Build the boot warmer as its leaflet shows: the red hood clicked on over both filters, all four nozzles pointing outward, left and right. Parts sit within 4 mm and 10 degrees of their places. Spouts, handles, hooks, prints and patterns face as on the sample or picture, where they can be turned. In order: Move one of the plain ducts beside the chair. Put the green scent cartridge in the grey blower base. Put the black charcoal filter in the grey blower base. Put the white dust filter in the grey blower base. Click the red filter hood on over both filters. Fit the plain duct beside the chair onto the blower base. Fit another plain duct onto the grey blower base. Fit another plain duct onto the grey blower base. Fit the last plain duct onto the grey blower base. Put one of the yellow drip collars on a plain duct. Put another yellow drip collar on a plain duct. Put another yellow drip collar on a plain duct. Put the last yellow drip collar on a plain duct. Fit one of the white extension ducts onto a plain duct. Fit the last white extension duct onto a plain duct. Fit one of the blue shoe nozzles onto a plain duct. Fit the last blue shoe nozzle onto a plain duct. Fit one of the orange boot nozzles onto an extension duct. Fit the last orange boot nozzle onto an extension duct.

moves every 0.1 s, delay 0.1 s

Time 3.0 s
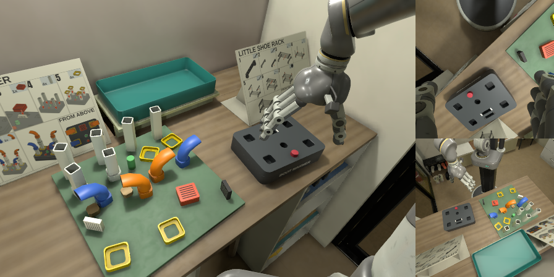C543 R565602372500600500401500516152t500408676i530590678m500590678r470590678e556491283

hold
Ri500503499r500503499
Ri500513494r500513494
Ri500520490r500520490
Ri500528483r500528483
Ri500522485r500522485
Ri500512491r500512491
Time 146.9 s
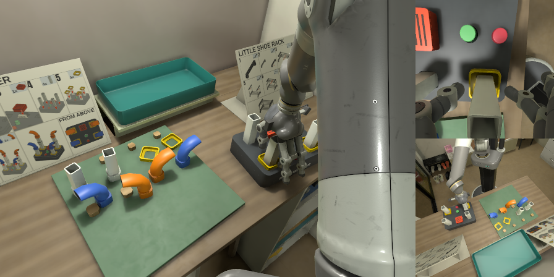C543 R562642395501600501551500414070t500452676i530607671m500545678r470607670e539508321

R498454500499499500500i500512491r500507494
R489455504499494500500i500508493r500508494
R479461509500488500500i500505496
R473473511500484500500r500507494
R471485511499483500500i500504496r500505496
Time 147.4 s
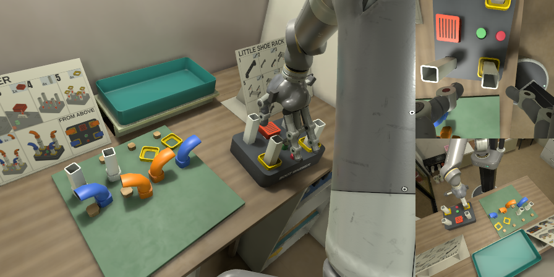C543 R554618398501600501564500423071t500452676i530623659m500546678r470618663e538502312

R473493511499482500500i500502498r500505496
R474497510499482500500r500505496
R476498509500482500500i500503497r500505496
R477499509500481501500r500504496
R478500508500482501500
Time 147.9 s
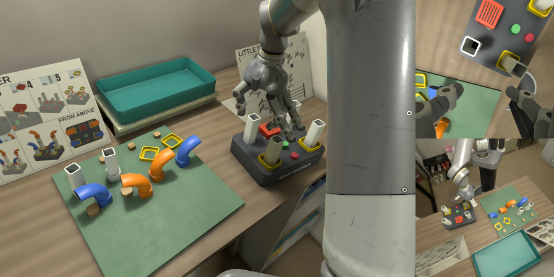C543 R540615403501600500586499450071t500452676i530622659m500546678r470622659e536504314

R479501508500482500500r500503497
R478501508500482500500r500505496
R479502508500482501500
R480503508500482501500r500503497
R481502508500482500500
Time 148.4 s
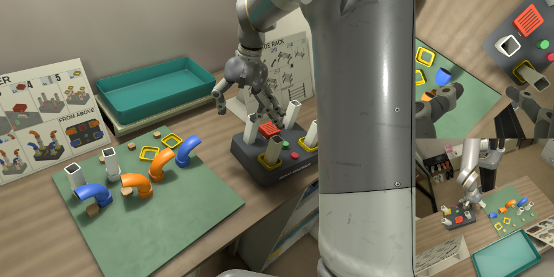C543 R529616407500600500598500479071t500452676i530622659m500546678r470625657e534506317

R480503507500482500500
R479503507500482500500
R481503508500482500500
R480504507500482501500
R480504507501482501500
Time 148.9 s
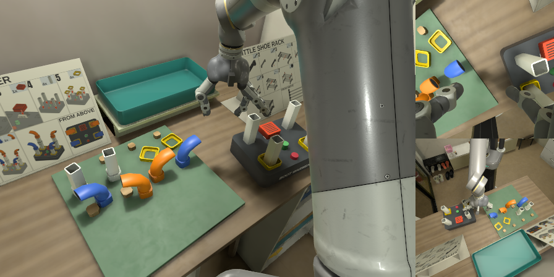C543 R516618411501600499598500518071t500452676i530622659m500546678r470625657e531510322

R480504508501482500500
R479505508500482500500
R479506508500483500500
R479506508500483501500
R479506508500482501500
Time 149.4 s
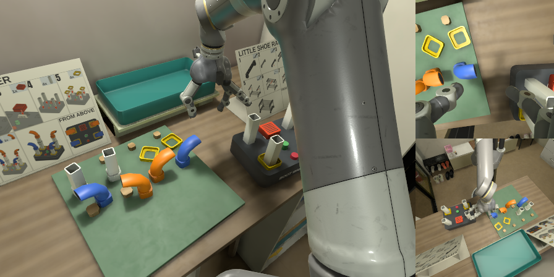C543 R506621415501600500588499547071t500452676i530622659m500546678r470625657e528515326

R478508508500482500500
R476510509500482500500
R474512510500482500500
R474515510501482501500
R472522511501482501500
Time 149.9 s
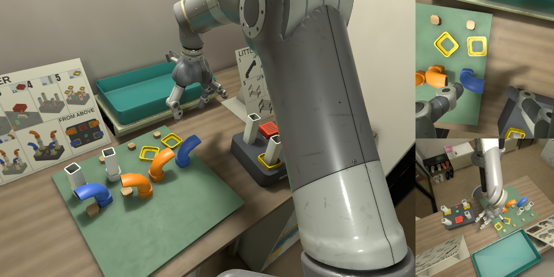C543 R492626419500600500566500575071t500452676i530622659m500546678r470625657e524523333

R472529511500484500500
R479539508500489500500e493527518
R489545504501494500500
R497541501
R499535500
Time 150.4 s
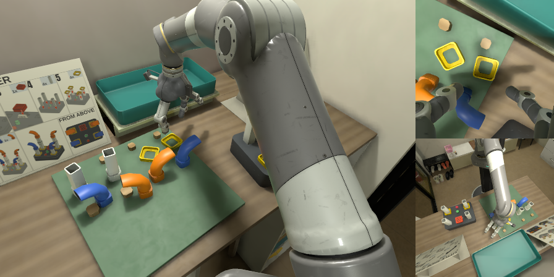C543 R481648423501600500548500588071t500452676i530622659m500546678r470625657e519537342

R500527500
R501520500
R501510500
hold
hold
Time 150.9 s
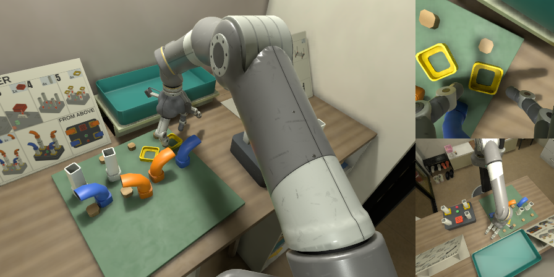C543 R481657423500600500548500588071t500452676i530622659m500546678r470625657e518541344

hold
R500504500
R500509500
R500512500
R500512500500500501500
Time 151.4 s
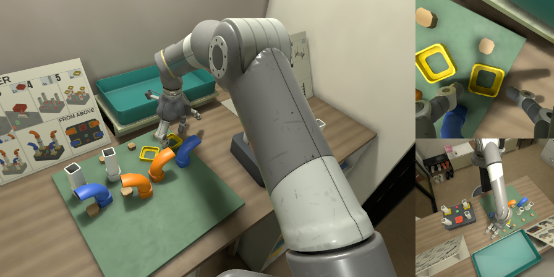C543 R481661423500600500548500588071t500452676i530622659m500546678r470625657e518543345

R500510499
R501508499
R500504500
R500501500
hold
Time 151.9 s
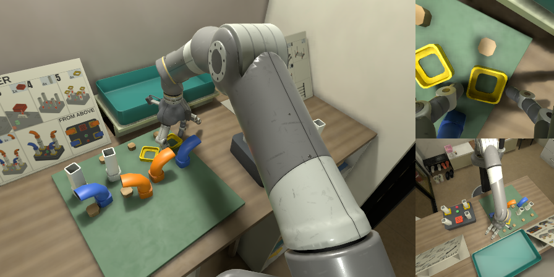C543 R481664423500600500548500588071t500452676i530622659m500546678r470625657e518545346

hold
Rt500509500i500502498m500492500
Rt500502500m500497500r500499501
Rt500505499i500499500m500492499r500495504
Rt500505500i500503497m500495500r500500501
Rm500495500r500501499
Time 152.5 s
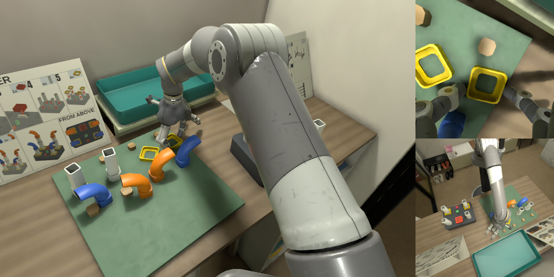C543 R481664423500600500548500588059t500457676i530619662m500540678r470622659e518545346

Rt500501500m500499500
Rt500503499i500503497m500494499r500498502
Rt500505499i500498502m500490498r500493506
Ri500494505
Rt500506499i500493505m500490498r500492506
Ri500493505r500492506
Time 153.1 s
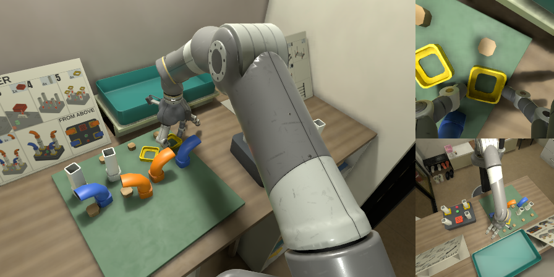C543 R481664423500600500548500588057t500458676i530615665m500538678r470617663e518545346

Rt500507499i500494504r500492506
Ri500493505r500492505
R500496500i500493504r500492505
R500490500i500495503r500492505
R500481500i500499500r500492505
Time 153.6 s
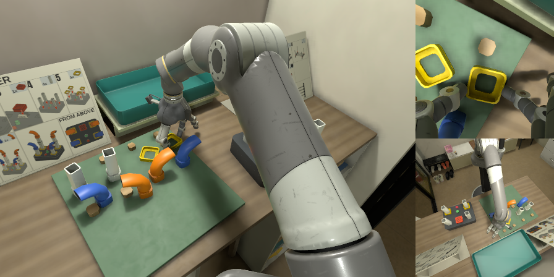C543 R481662423500600500548500588057t500458676i530604672m500538678r470605671e518543345

R500474500i500497501r500493504
R502466500500499500500
R506460499500498500500i500495503
R514457499500495500500i500494503
R525459498499491500500
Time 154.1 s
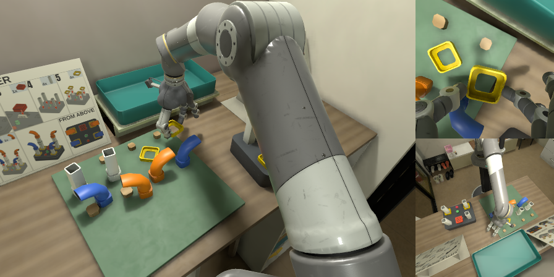C543 R484643423499600501545500590057t500458676i530600675m500538678r470598675e522533340

R533464498499487500500i500498501r500499500
R535470499499484500500i500498501
R534476498499482499500
R532481498499482499500r500497501
R531484498499483500500
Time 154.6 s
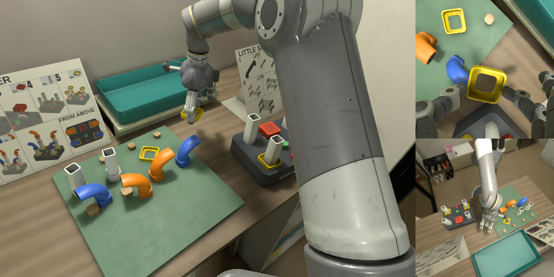C543 R502627422500600500516500599057t500458676i530596676m500538678r470597676e533522335

R531485498500483500500
R530486498500482500500
R528487498499482500500
R528488498499483500500
R529489499500483500500
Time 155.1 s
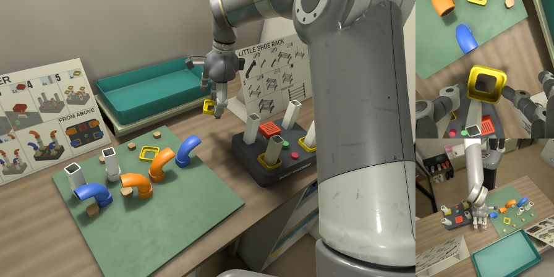C543 R520619422499600499478500598057t500458676i530596676m500538678r470595676e544517332

R529489498500483500500
R530489498499483500500
R532490498499483500500
R533491499500482500500
R535494498500483500500
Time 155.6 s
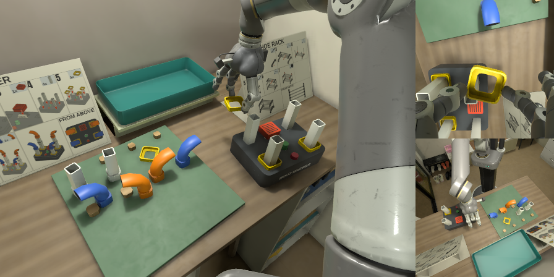C543 R536614422499600499450500586057t500458676i530596676m500538678r470595676e553514329

R536499497499484500500
R531507498499488500500
R520517499500493499500
R509522500500497499500
R502519500
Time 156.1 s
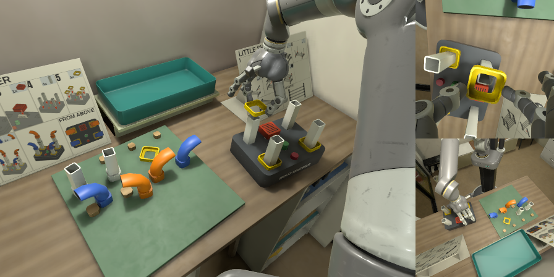C543 R549620421500600498434501575057t500458676i530596676m500538678r470595676e559516330

R501512500
hold
hold
hold
R500501500
R499502501500500501500
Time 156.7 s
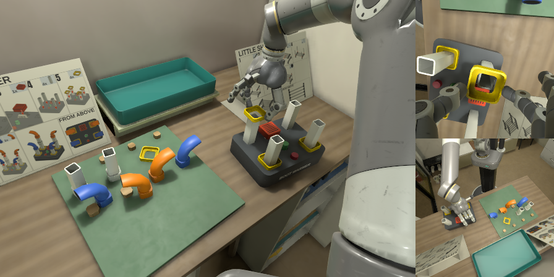C543 R550623421500600498434501575057t500458676i530596676m500538678r470595676e559516331

R499504502
R500504501
R500504500
R500504500
R500505500
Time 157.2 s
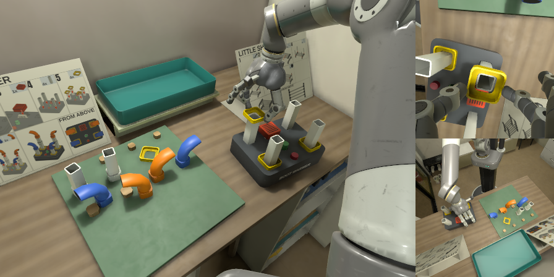C543 R549625422499600498434501575057t500458676i530596676m500538678r470595676e560518332

R500505500
R500503500
hold
hold
R500505500
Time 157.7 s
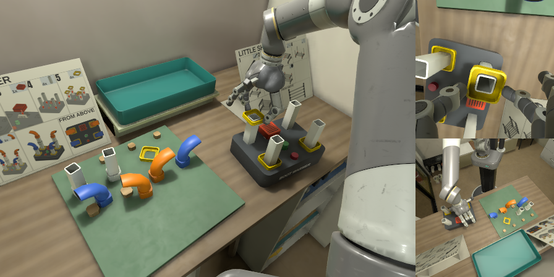C543 R549627422499600498434501575057t500458676i530596676m500538678r470595676e560518333

R500511499
R500516499
R500519500
R500523500
R500526500
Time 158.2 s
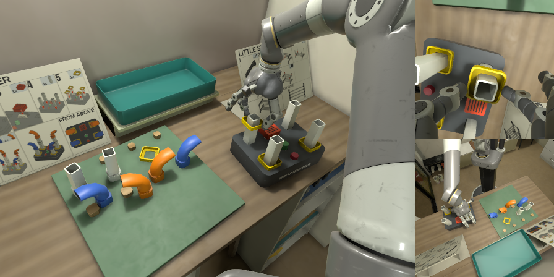C543 R549634422499600498434501575057t500458676i530596676m500538678r470595676e560521336

R500526500
R500523500
R500520500
R500516500
R500512500
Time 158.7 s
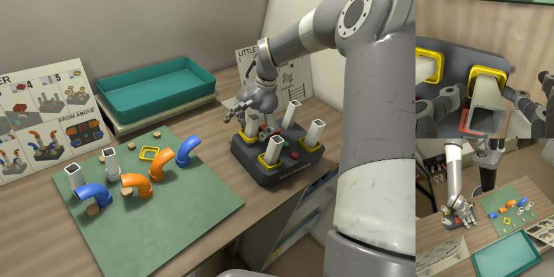C543 R549647422499600498434501575057t500458676i530596676m500538678r470595676e561526340

R500508500
R500504500
hold
hold
Rt500503500m500496500
